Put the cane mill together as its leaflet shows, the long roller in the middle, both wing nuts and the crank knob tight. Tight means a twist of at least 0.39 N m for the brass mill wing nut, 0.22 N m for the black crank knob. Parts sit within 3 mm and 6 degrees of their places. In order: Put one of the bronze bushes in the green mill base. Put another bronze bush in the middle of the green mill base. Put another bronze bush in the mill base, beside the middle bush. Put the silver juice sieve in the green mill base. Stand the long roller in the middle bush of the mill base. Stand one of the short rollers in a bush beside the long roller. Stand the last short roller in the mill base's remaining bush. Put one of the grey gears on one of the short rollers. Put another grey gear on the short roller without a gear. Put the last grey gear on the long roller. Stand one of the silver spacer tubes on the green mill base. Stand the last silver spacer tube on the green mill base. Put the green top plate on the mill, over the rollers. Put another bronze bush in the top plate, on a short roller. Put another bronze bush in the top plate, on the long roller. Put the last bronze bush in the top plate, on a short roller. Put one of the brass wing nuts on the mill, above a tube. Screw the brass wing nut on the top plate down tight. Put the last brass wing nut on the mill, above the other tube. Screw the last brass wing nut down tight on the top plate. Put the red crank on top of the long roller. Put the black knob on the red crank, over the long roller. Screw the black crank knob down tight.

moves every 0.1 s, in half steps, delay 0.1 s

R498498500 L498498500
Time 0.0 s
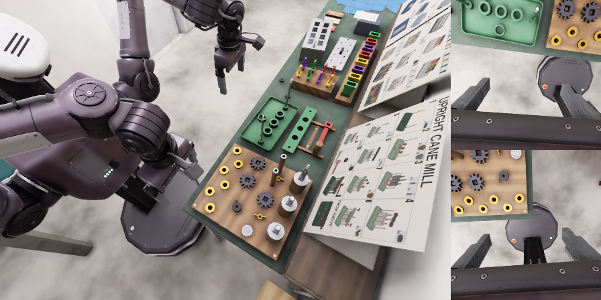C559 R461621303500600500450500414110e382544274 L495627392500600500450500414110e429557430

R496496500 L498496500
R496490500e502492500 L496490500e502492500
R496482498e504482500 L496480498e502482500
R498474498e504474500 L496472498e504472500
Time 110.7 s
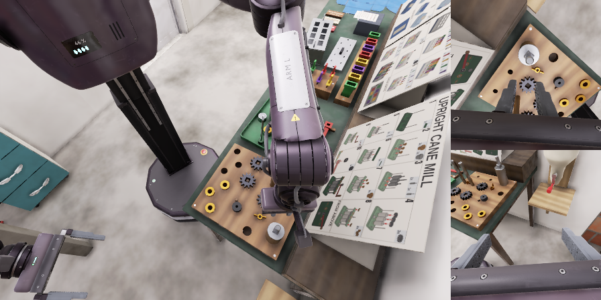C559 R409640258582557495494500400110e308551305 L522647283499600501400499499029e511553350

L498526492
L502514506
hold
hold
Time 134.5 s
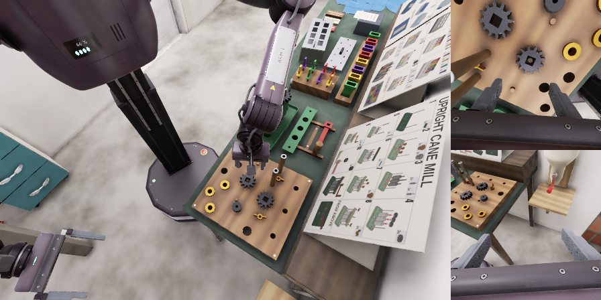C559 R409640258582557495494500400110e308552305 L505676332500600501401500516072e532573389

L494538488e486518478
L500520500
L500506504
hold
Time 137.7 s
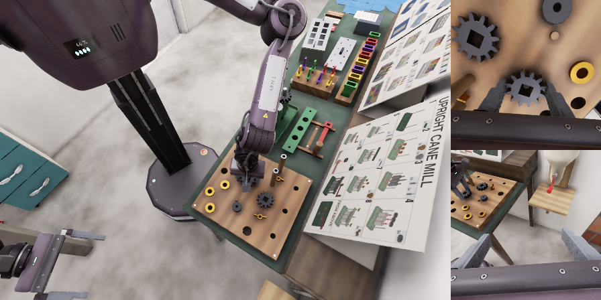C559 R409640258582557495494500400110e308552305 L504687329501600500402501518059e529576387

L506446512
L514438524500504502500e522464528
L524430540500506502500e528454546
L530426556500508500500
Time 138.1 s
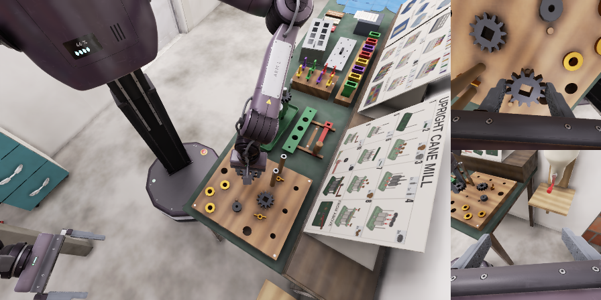C559 R409640258582557495494500400110e308552305 L506675332500600500402500520059e534569394

L534428562500510500500
L536432564500510500500
L536436564500510500500
L536440566500510500500
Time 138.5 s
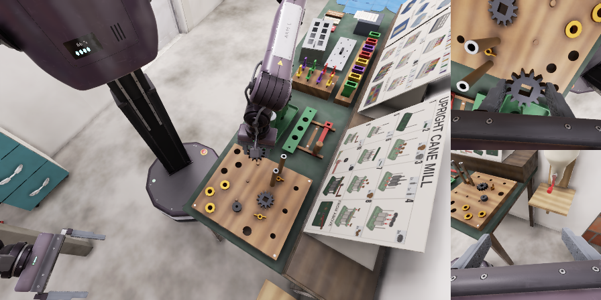C559 R409640258582557495494500400110e308552305 L514660346500600499404501527059e538559412

L536442570502508500500
L534446576500508500500
L532454580500508500500
L530466586
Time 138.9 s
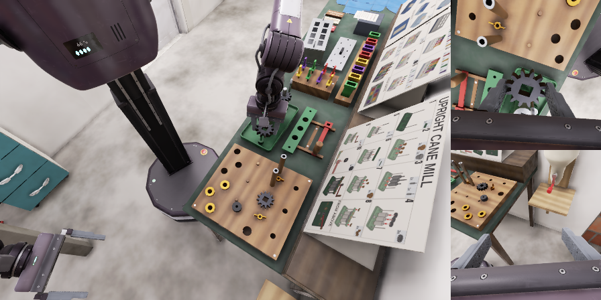C559 R409640258582557495494500400110e308552305 L522648361501600499406501534059e535552432

L528480590502502500500
L524500588
L520522578
L512532556
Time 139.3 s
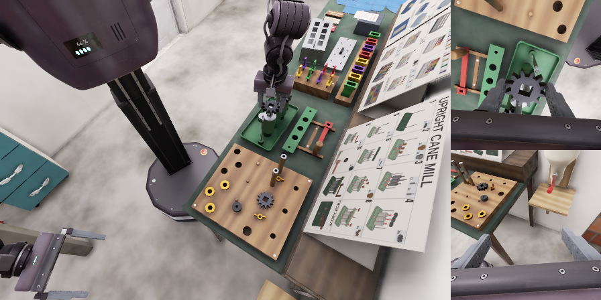C559 R409640258582557495494500400110e308552305 L528645380500600500406500535059e527546449

L504530528
L500520506
L500508500
hold
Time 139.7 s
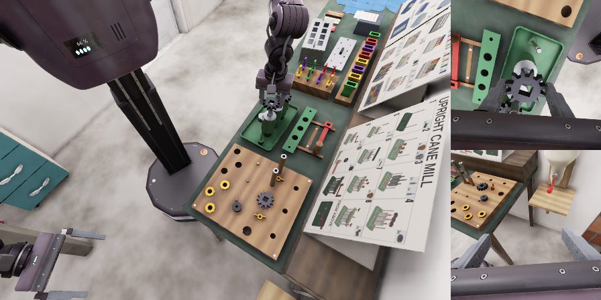C559 R409640258582557495494500400110e308552305 L529651385500600500406500535059e526546450

hold
hold
hold
hold
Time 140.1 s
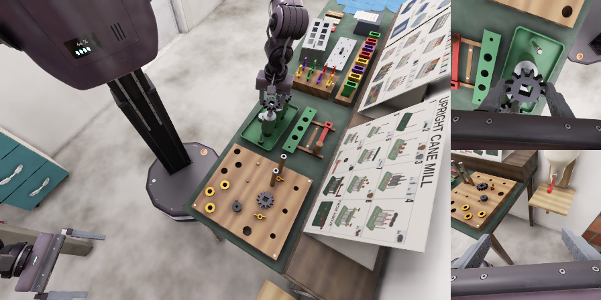C559 R409640258582557495494500400110e308552305 L529651386500600500406500535059e526546450

L498498500
hold
hold
hold
L498500500498502500500
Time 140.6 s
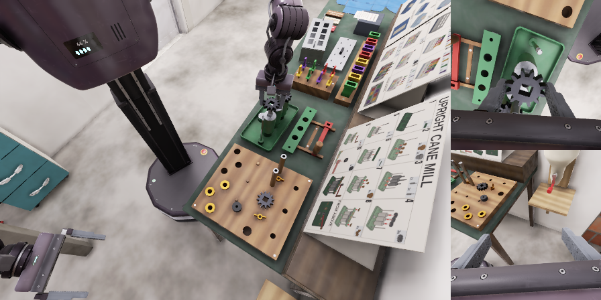C559 R409640258582557495494500400110e308552305 L529651385500600500406500535059e526546450

L498504498
L498512498
L498520500
L498530502
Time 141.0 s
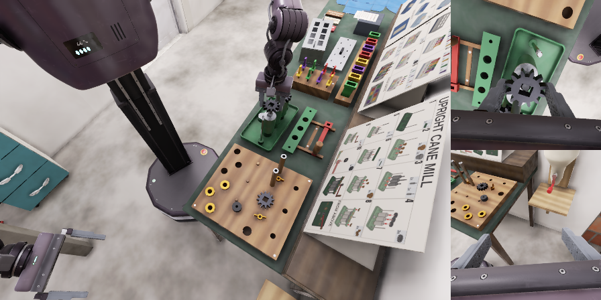C559 R409640258582557495494500400110e308552305 L529654385500600500407500536059e527547449

L500536502
L500530502
L500522502
L498516502
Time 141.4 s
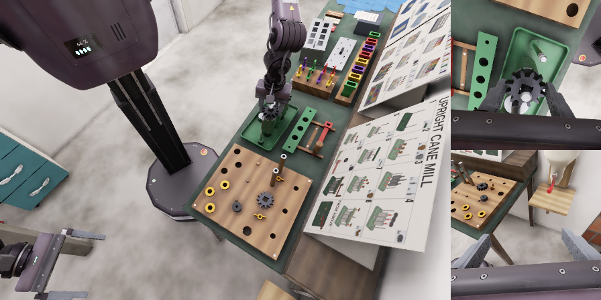C559 R409640258582557495494500400110e308552305 L529662385500600500407500536059e529549446

L498514500
L498512500
L498512500
hold
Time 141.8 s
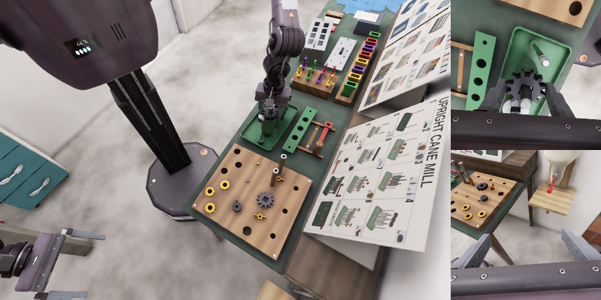C559 R409640258582557495494500400110e308552305 L529665385500600500407501536059e530550444

hold
L498502502500500500513
hold
hold
hold
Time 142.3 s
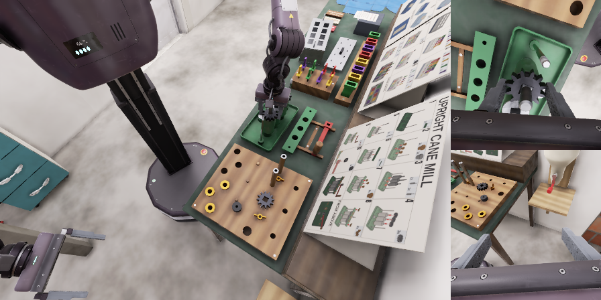C559 R409640258582557495494500400110e308552305 L529665385500600500407501536069e530550444

L500496502
L498480502
L496468498
L490470482504506498500
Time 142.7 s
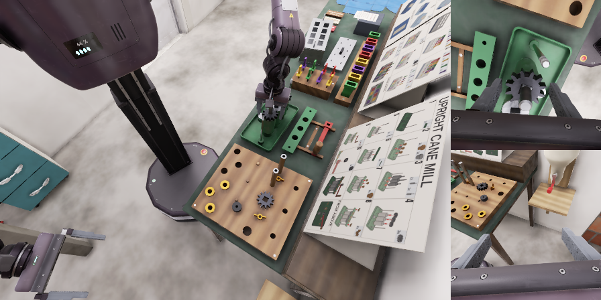C559 R409640258582557495494500400110e308552305 L528663385500600500407501536073e529549446

L480480460510512496500
L472502436516518492500e542536402
L464522420520522490500e544544358
L462528412520524488500
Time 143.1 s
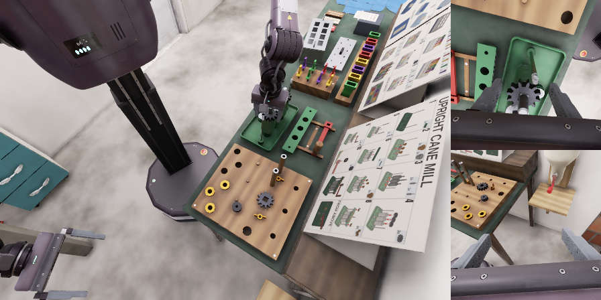C559 R409640258582557495494500400110e308552305 L524661374505600508411501546073e536556426

L458530414520524488500
L458528414520524486500e488534326
L458528414518524486500e467512316
L460526410518524484500e445498318
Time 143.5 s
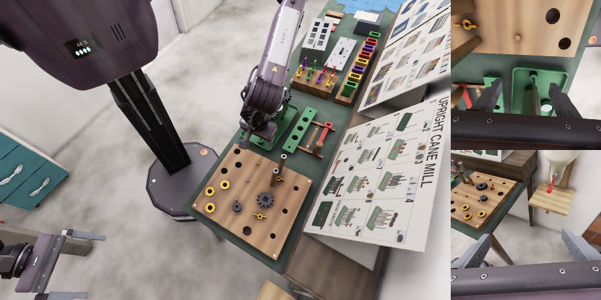C559 R409640258582557495494500400110e308552305 L515668354517596521421500561073e534563388

L464526410516524484500e420498330
L476524406514524486500e412514366
L490520404510520488500e412528400
L514512408506512492500
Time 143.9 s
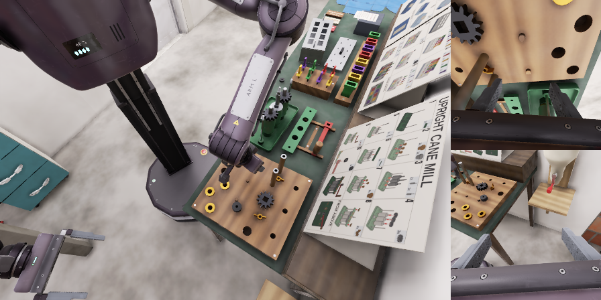C559 R409640258582557495494500400110e308552305 L509674333532590529433500574073e517565358

L540504412
L550512422
L544526434
L524532462
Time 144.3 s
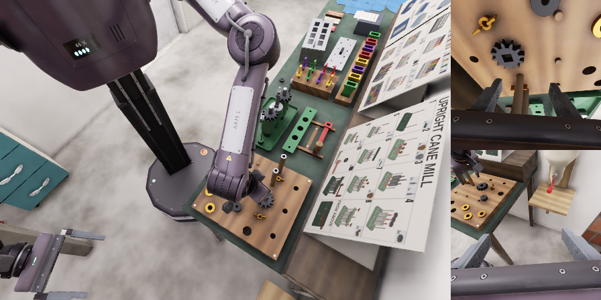C559 R409640258582557495494500400110e308552305 L516676316535589529435500576073e507568351

L508530486
L502518502
hold
hold
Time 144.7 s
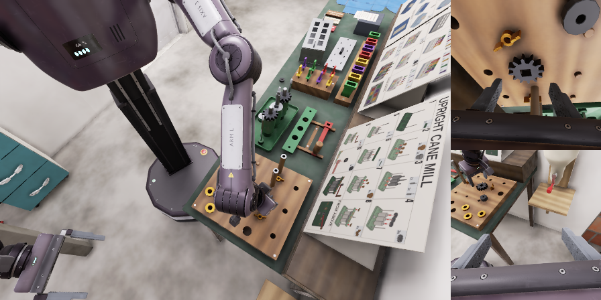C559 R409640258582557495494500400110e308552305 L519682311535589529435500576073e499574348

hold
L500500502
hold
L500502504
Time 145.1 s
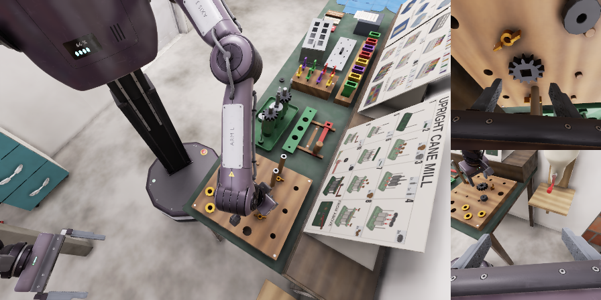C559 R409640258582557495494500400110e308552305 L519682311535589529435501576073e499574348

L500510504
L500520502500500502500
L502528502
L502528504500500500500
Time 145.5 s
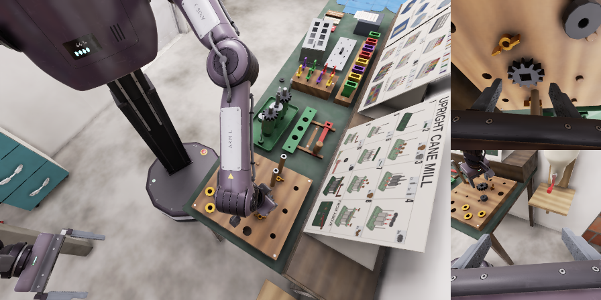C559 R409640258582557495494500400110e308552305 L519686311534589529435500576073e495578347

L500520504
L500512504
L500504504
hold
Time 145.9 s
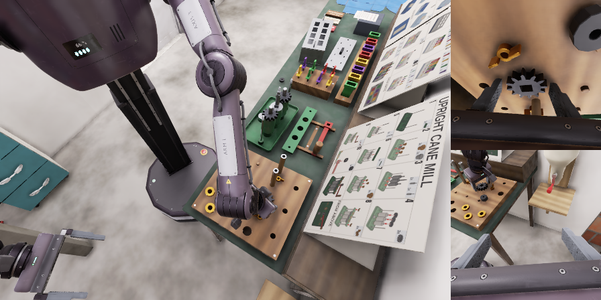C559 R409640258582557495494500400110e308552305 L519690311534589529435500576072e490582347

hold
hold
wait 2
L502496508
L502494508
